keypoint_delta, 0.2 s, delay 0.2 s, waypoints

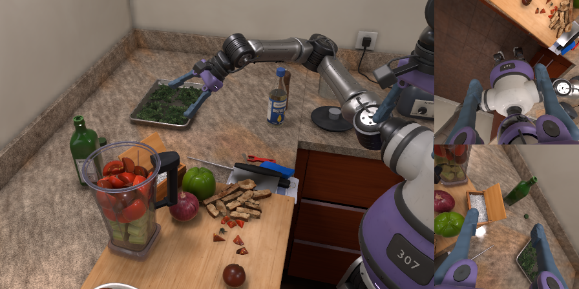R -99 584 971, -76 64 -13, -42 -33 85, 100. L 315 380 530, 0 100 0, -52 0 85, 100. Camera 889, 0 61 79, 100 0 0

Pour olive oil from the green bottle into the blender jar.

R420553505448445493512503526 L500500500499500500499500500
